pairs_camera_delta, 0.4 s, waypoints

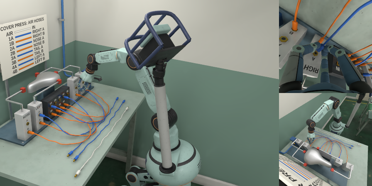R -394 -24 1794, -44 76 48, -24 41 -88, 6, tips 0 -24 146, 1 1 146, -8 1 149. Base. Camera 919, 10 -89 -44

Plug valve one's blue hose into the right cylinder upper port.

position x=-10 y=-4 z=+3 rotation rx=+0.0 ry=-0.3 rz=+0.1 grip=+17 thumb thumb_x=+0 thumb_y=+19 thumb_z=-9 index index_x=-23 index_y=-14 index_z=-20 middle middle_x=+32 middle_y=-14 middle_z=-24 | base forward=+0 left=+0 turn_left=+0.0
